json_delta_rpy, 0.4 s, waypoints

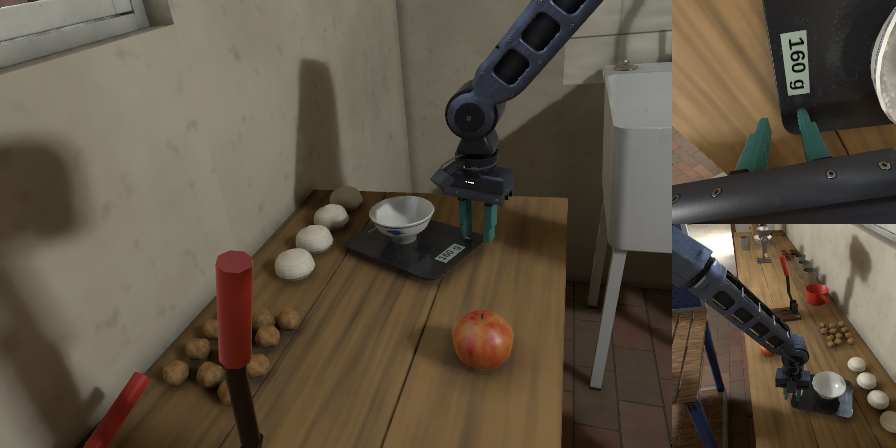R 372 617 840, 0 0 -100, 32 95 0, 32. Camera -442 489 1318, 79 39 -47, 37 -92 -15

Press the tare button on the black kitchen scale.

{"arm": {"position": {"x": -0.5, "y": 0.0, "z": -8.4}, "rotation": {"roll": 0.1, "pitch": -0.1, "yaw": 0.0}}}
